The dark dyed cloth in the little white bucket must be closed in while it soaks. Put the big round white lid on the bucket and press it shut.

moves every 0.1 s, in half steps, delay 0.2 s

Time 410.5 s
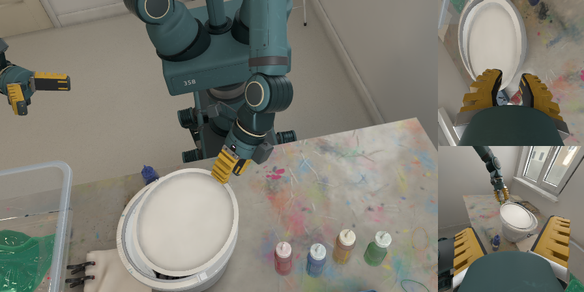C553 R389637393589515458466463414087e380572465 L481670360452583472549552570032e509578441

L494496498516472518500
L494496496516472518500
L494494496516472520500
L496494496514472520500
L496494496514472518500
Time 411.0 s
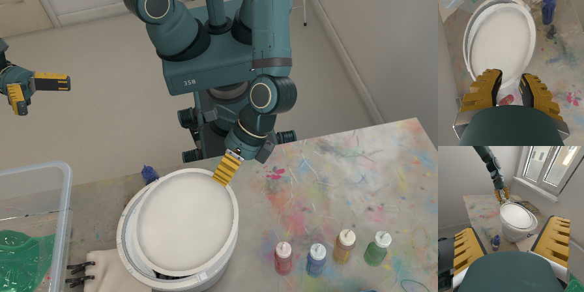C553 R389637393589515458466463414087e380572465 L479669359446579471520546586032e510578440

L494494496516472518500
L492494496516472518500
L494496496516472518500
L496496496516472518500
L496494496516472518500
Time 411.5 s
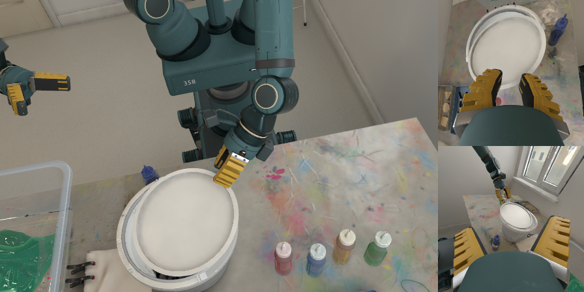C553 R389637393589515458466463414087e380572465 L478668358441573467490534593032e511578440

L494494496514474518500
L494494498514474518500e498498502
L496496496516472518500
L494494496516472518500
L494496496514474518500
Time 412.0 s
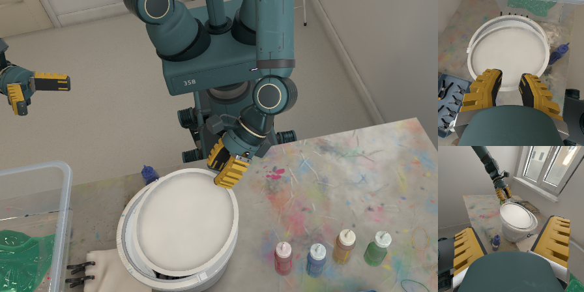C553 R389637393589515458466463414087e380572465 L477666357438569462465519592032e512578440

L496496498512478516500
L498496498510482512500
L498496498506490506500
hold
hold
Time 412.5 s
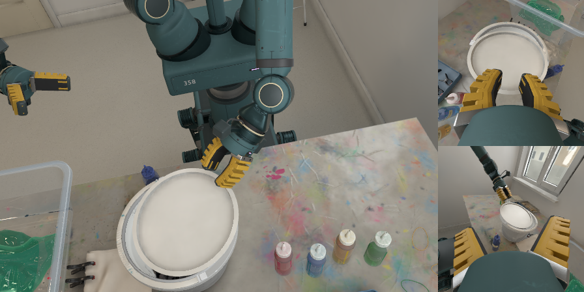C553 R389637393589515458466463414087e380572465 L475665357437564456443501582032e512577441

L500502500500500500500
hold
L496512496500500500492
L492532488
L490550484
